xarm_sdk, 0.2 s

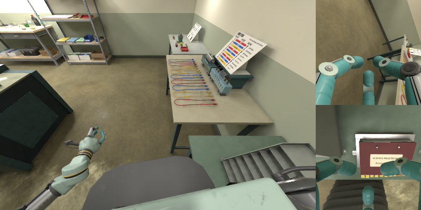R -137 -455 270, -1 1 -100, -77 63 1, 39, tips 0 -28 132, 24 14 132, -24 14 132. L 463 286 161, 94 0 -34, 34 0 94, 17, tips 0 17 147, 14 -9 147, -15 -8 147. Base. Head -9 47. Camera 103 -14 719, 67 -11 -73, -16 -99 0
right.set_servo_cartesian([-137.5, -454.6, 270.3, 179.5, 0.1, -129.2])
right.set_gripper_position(236)
right.move_thumb(0.0, -27.6, 132.3)
right.move_index(24.0, 13.7, 132.2)
right.move_middle(-24.2, 13.8, 132.2)
left.set_servo_cartesian([462.8, 286.2, 161.1, 109.8, 0.0, 90.1])
left.set_gripper_position(104)
left.move_thumb(0.0, 16.8, 146.7)
left.move_index(14.2, -8.6, 146.6)
left.move_middle(-14.6, -8.2, 146.6)
base.move(0.0, 0.0, 0.0)
head.move(-9.2, 47.0)

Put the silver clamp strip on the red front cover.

right.set_servo_cartesian([-138.4, -454.3, 270.3, 179.7, 0.1, -129.2])
right.set_gripper_position(239)
right.move_thumb(0.0, -27.6, 132.4)
right.move_index(24.3, 13.8, 132.3)
right.move_middle(-24.5, 13.8, 132.3)
left.set_servo_cartesian([462.1, 286.6, 161.3, 109.7, 0.1, 90.1])
left.set_gripper_position(101)
left.move_thumb(0.0, 17.2, 146.1)
left.move_index(14.1, -8.6, 146.9)
left.move_middle(-14.7, -8.2, 146.6)
base.move(3.0, -1.3, 0.8)
